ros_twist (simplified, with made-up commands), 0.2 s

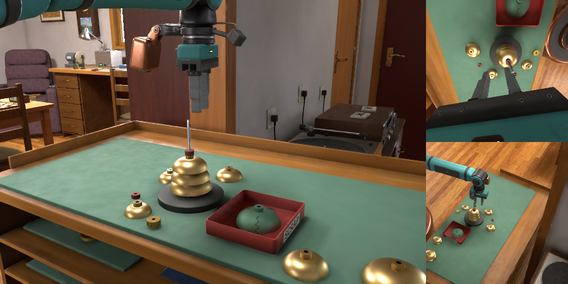R 772 28 206, 0 0 -100, -99 -17 0, 33. Camera 137 -337 341, 85 45 -28, 47 -89 -1

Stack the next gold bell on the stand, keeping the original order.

twist: {linear: {x: 0.159, y: -0.029, z: -0.138}, angular: {x: -0.01, y: -0.01, z: -0.25}}
gripper: {position: 0.033}
